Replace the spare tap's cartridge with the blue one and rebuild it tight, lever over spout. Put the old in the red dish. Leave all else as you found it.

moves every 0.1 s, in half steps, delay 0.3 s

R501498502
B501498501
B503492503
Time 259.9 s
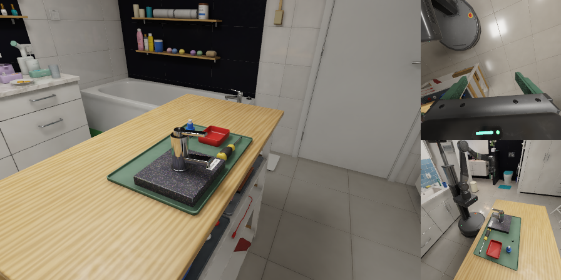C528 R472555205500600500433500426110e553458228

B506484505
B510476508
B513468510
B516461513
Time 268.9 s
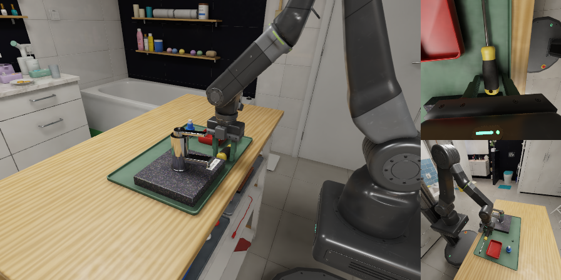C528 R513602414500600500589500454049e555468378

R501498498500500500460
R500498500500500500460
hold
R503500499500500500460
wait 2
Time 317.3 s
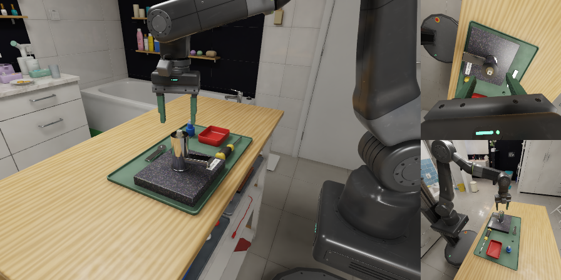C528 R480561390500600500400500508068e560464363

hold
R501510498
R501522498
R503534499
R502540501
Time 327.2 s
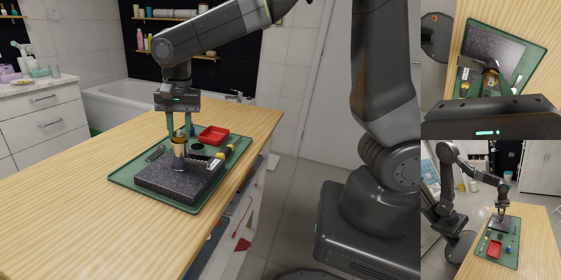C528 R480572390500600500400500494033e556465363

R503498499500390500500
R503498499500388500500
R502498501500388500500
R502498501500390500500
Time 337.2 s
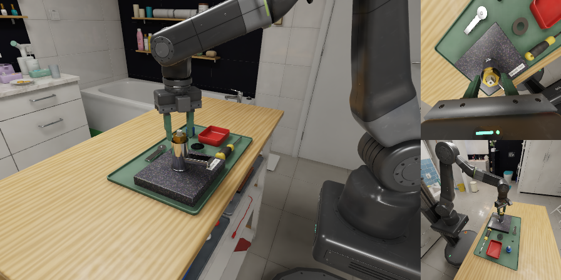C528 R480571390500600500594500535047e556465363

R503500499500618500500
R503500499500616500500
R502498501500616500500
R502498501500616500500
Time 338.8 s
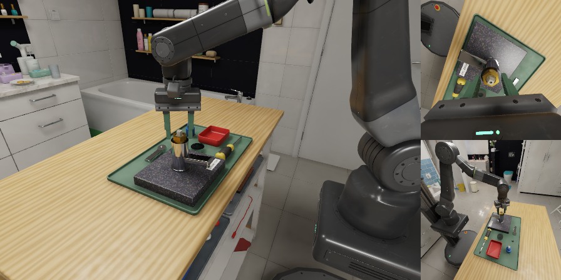C528 R481571390500600500400500499047e556465363

R502498501500568500460
R502500501500524500460
R503500499500504500460
hold
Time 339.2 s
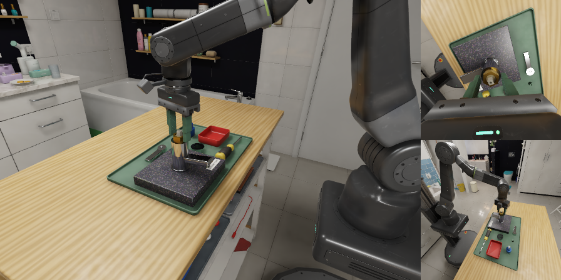C528 R480571390500600500433500574041e556465363

hold
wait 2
R502500501499450502500
R502500501499402502500
R502500501500386500500
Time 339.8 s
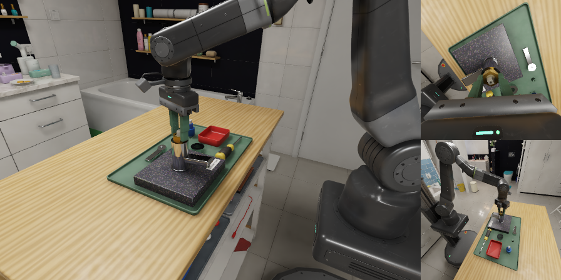C528 R481571390500600500434500575033e556465363

R503500499500384500500
R503500499499382502500
R503500499500382500500
R503500499500384500500
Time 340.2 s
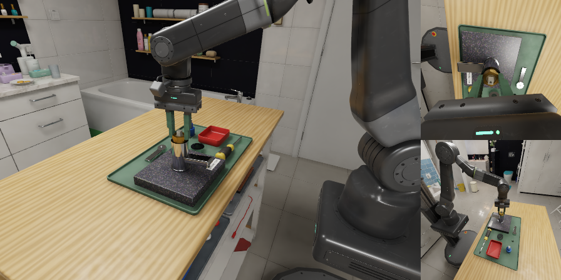C528 R481571390500600500400500506033e556465363

R503500499499384502500
R503500499500384500500
R503500499500384500500
R503500499500382500500
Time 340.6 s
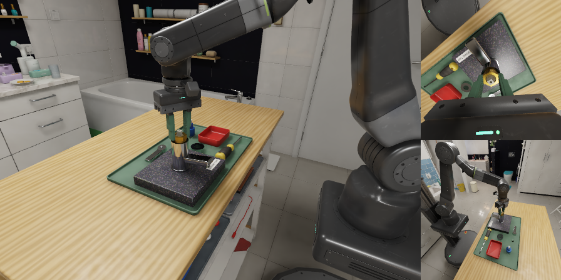C528 R480571390500600500424500436033e556465363

R503500499500382500500
R504500500500384500500
R504500500500384500500
R503500502500384500500
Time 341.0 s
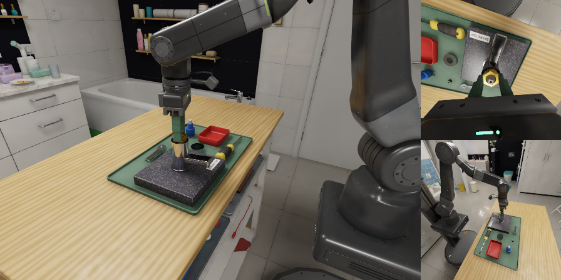C528 R480571390500600500501500400033e556465363

R503500502500384500500
R503500502500382500500
R503500502500382500500
R502500501500384500500
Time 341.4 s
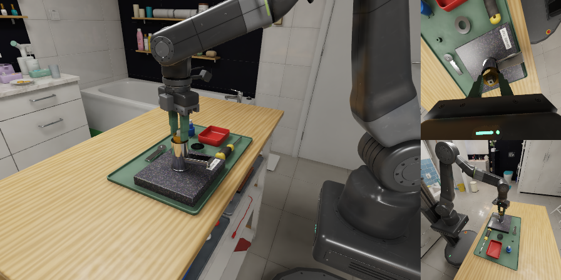C528 R480571390500600500577500436033e556465363

R502500501500384500500
R502500501500382500500
R502500501500382500500
R502500501500384500500
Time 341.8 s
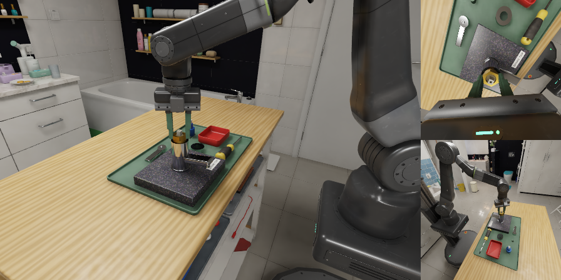C528 R481571390500600500598500517033e556465363

R502500501500392500514
R502500501500432500500
R502500501500474500500
hold
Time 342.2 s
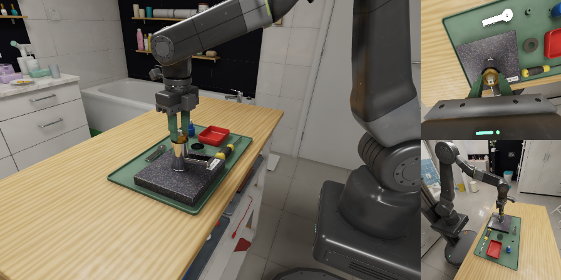C528 R481571390500600500550500586033e556465363

hold
hold
R502498501500548500500
R502498501500594500500
R503498499500610500500
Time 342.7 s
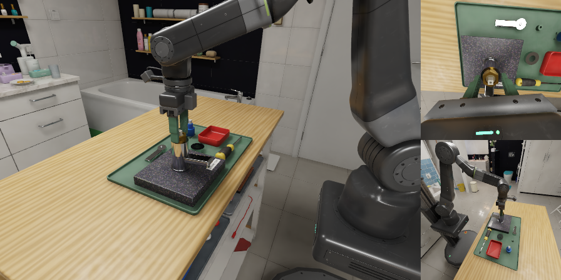C528 R481571390500600500531500595047e556465363

R503498499500612500500
R503498499500612500500
R503498499500612500500
R503498499500612500500
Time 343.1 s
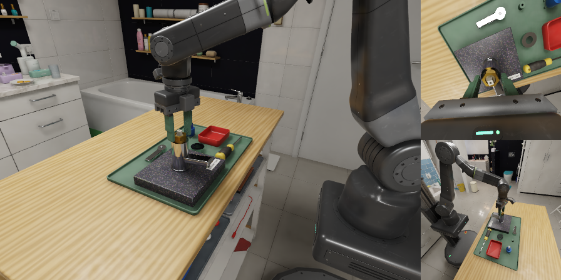C528 R481571390500600500576500565047e556465363

R502498501500612500500
R502498501500612500500
R503500499500612500500
R503500499500612500500
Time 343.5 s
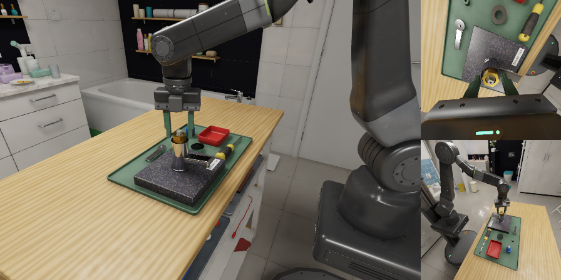C528 R481571390500600500599500487047e556465363

R501498498500612500500
R501498498500612500500
R503498499500612500500
R502498501500612500500
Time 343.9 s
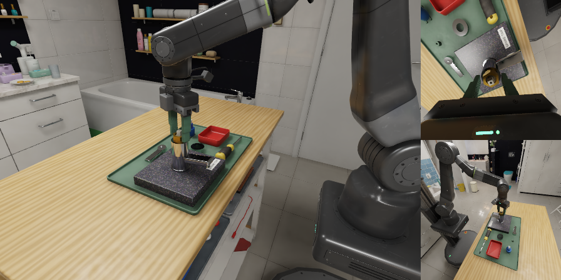C528 R481571390500600500556500417047e556465363

R502498501500612500500
R503500499500612500500
R503498499500612500500
R503498499500612500500
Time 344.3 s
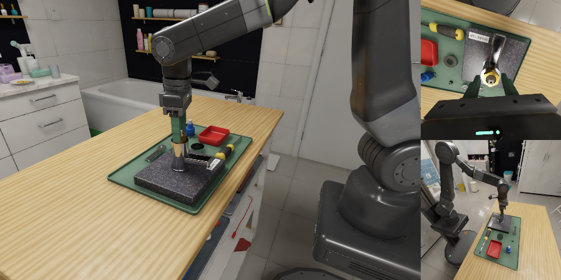C528 R480571390500600500476500403047e556465363

R503498499499604502460
R503500499499564502460
R502498501500524500460
hold
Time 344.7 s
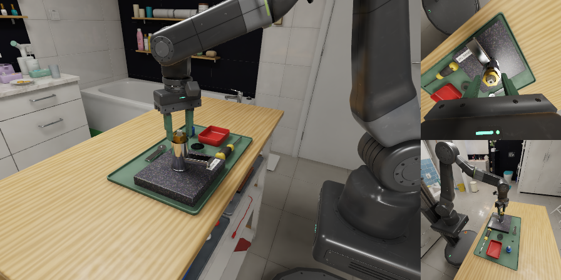C528 R480571390500600500412500453047e556465363

R503498499500500500460
R503500499500498500490
R503500499500500500490
R503500499500500500490
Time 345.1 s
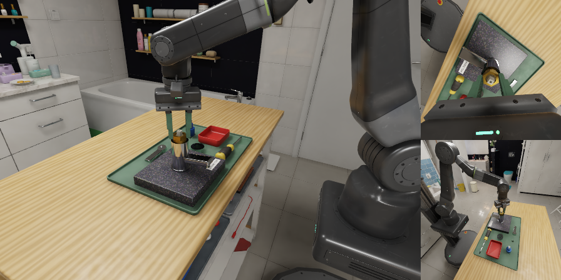C528 R480571390500600500402500481034e556465363

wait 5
R503498499500452500500
R503498499500406500500
R503498499500390500500
R503498499500388500500
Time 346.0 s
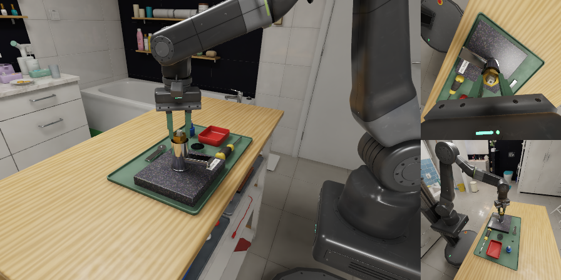C528 R480571390500600500406500467033e556465363

R503498499500386500500
R503498499500386500500
R503498499500388500500
R503498499500388500500
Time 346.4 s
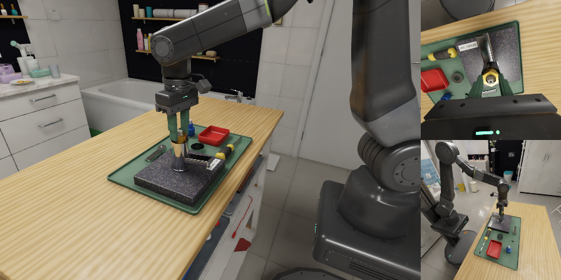C528 R480571390500600500452500413033e556465363

R504498500500386500500
R504498500500386500500
R503498502500388500500
R503498502500388500500
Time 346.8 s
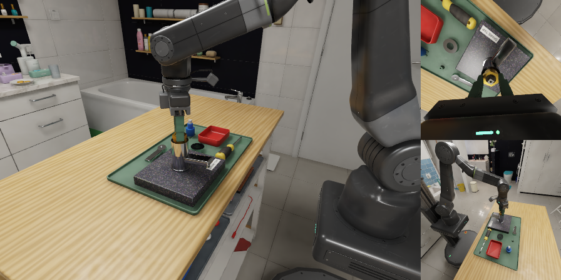C528 R480571390500600500533500406033e556465363

R503498502500386500500
R503498502500386500500
R502498501500388500500
R502498501500396500500
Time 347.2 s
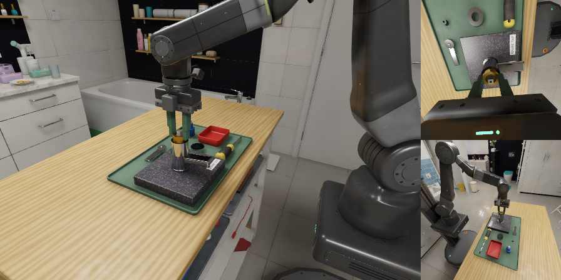C528 R480571390500600500593500462033e556465363

R502500501500434500500
hold
R502498501500496500500
hold
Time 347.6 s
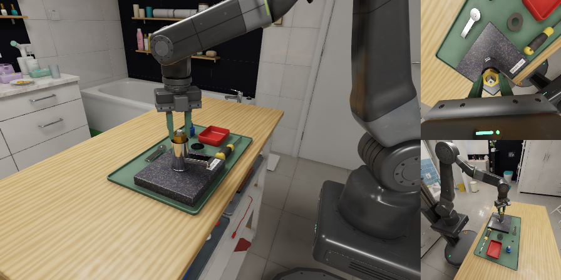C528 R481571390501600500591500541033e556465363

hold
R502480501
R501458503501502503500
R493440503501506503500
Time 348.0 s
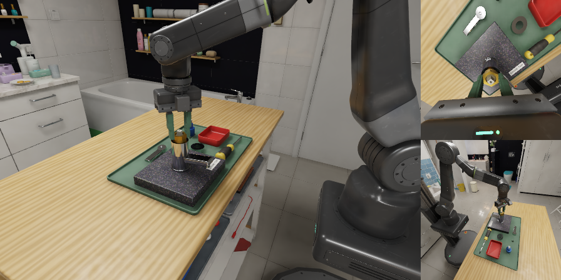C528 R481571390501600500591499542033e556465363

R477436502500518500500
R442456506500544500500
R405486511500570500500
R385518513500584500500
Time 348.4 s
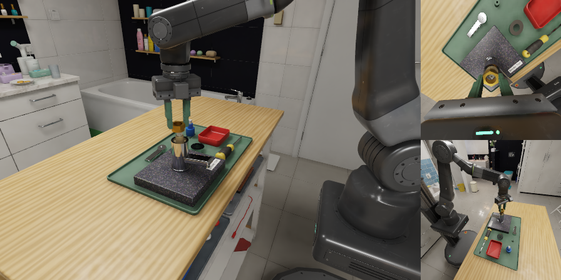C528 R479561390500600500592500539033e559464363

R385540513500584500500
R406570509500570500500
R432596507499552502500
R462614504501532503500
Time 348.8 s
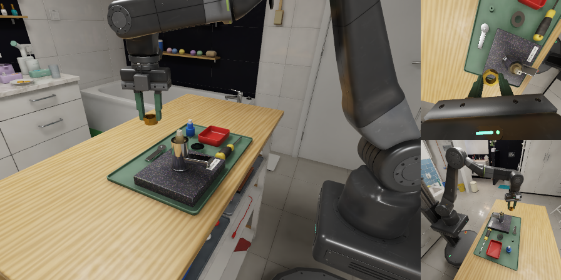C528 R458560392500600500599500487033e545471365

R486618503501514503500
R499606502
R502586501
R503560499500500500500
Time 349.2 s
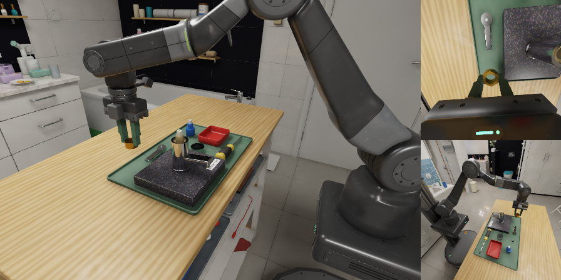C528 R445585394500600500589500455033e525488367

R503536499500500500514
R503516499
hold
hold
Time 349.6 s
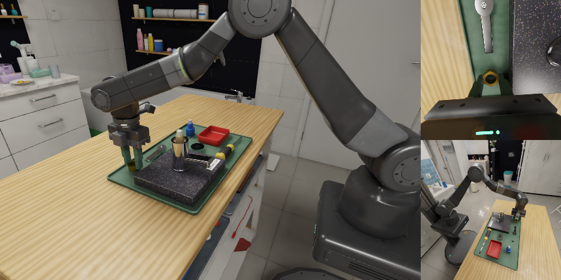C528 R445599394500600500589500455033e521493368

hold
hold
hold
hold
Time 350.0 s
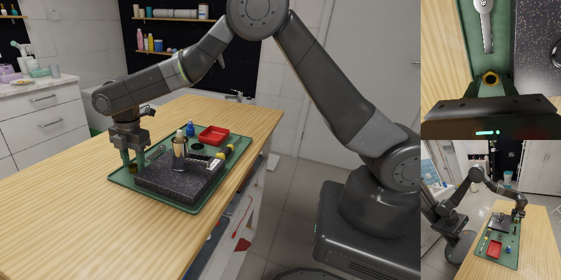C528 R445600394500600500589500455047e520494368

R502478501
R502456501
R503422499
R504394500
R504376500
R514378500500500500492
R543394496
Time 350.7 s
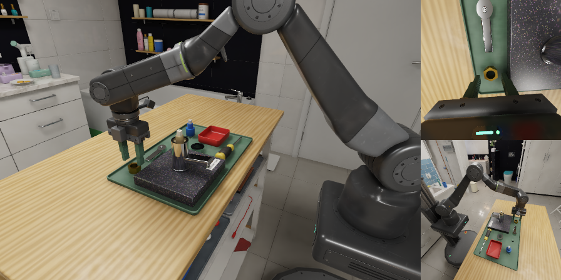C528 R445591394500600500589500455047e523490367

R576416492
R605450488
R617480487
R612496488
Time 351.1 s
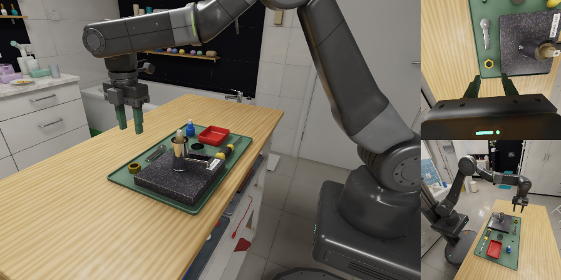C528 R449566394500600500589500455047e534480366

R594502491
R561508494
R533512497
R513510499
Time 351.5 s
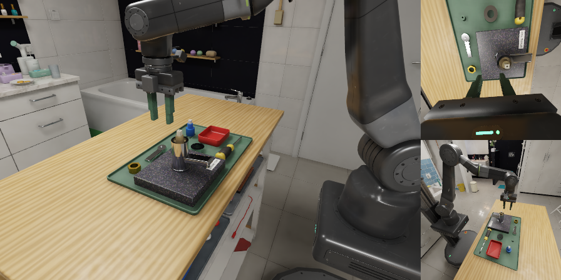C528 R472560391499600500589501455039e554466364

hold
hold
R503498499
R503500499
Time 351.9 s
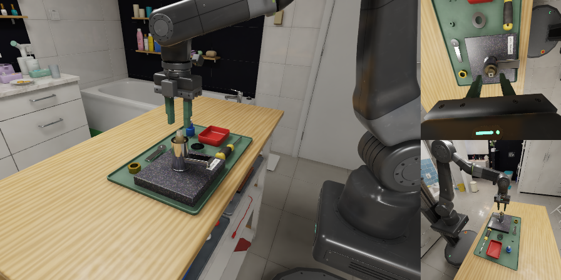C528 R480562390500600500589500455039e560463363

R503508499
R503520499
R503534499
R502540501
R502532501
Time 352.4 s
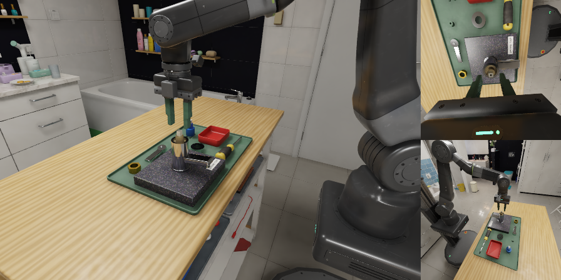C528 R481563390500600500589500455039e559464363

R503520499
R503508499
hold
hold
